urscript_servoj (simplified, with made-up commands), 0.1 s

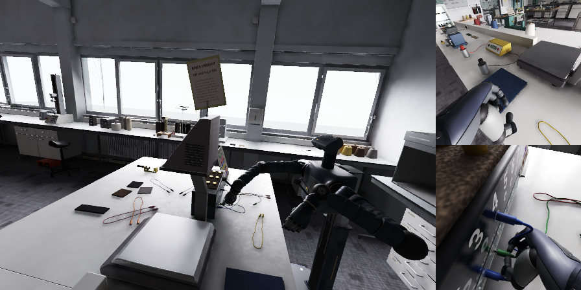R joints 87 4 -98 53 -112 91 -8, 694 -66 33, 50 19 -84, -28 -89 -37, 2, tips 17 34 106, 18 57 108, 7 45 63, -10 43 56, -22 42 51. L joints 128 89 -105 131 -108 84 -79, 456 364 222, 31 -37 -88, -64 -76 10, 6, tips 17 -32 106, 18 -63 108, 7 -44 74, -10 -40 66, -21 -39 59. Torso joints 721. Base. Camera 834 1062 761, -6 -97 -25, -100 5 7
right: servoj([1.5219, 0.0642, -1.7091, 0.9330, -1.9605, 1.5826, -0.1481])
right: rq_move(251)
right: set_thumb([0.017, 0.034, 0.106])
right: set_index([0.018, 0.057, 0.108])
right: set_middle([0.007, 0.045, 0.063])
right: set_ring([-0.010, 0.043, 0.056])
right: set_little([-0.022, 0.042, 0.051])
left: servoj([2.2335, 1.5564, -1.8393, 2.2818, -1.8890, 1.4590, -1.3712])
left: rq_move(238)
left: set_thumb([0.017, -0.032, 0.106])
left: set_index([0.018, -0.063, 0.108])
left: set_middle([0.007, -0.044, 0.074])
left: set_ring([-0.010, -0.040, 0.066])
left: set_little([-0.021, -0.039, 0.059])
set_torso([0.721])
set_base([0.000, 0.000, 0.0000])

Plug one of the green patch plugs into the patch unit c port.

right: servoj([1.5215, 0.0624, -1.7086, 0.9272, -1.9596, 1.5819, -0.1530])
right: rq_move(255)
right: set_thumb([0.018, 0.040, 0.104])
right: set_index([0.019, 0.051, 0.106])
right: set_middle([0.007, 0.045, 0.064])
right: set_ring([-0.010, 0.042, 0.057])
right: set_little([-0.021, 0.041, 0.052])
left: servoj([2.2330, 1.5557, -1.8398, 2.2808, -1.8893, 1.4582, -1.3712])
left: rq_move(237)
left: set_index([0.018, -0.062, 0.107])
left: set_middle([0.006, -0.044, 0.074])
set_base([0.000, 0.000, 0.0003])
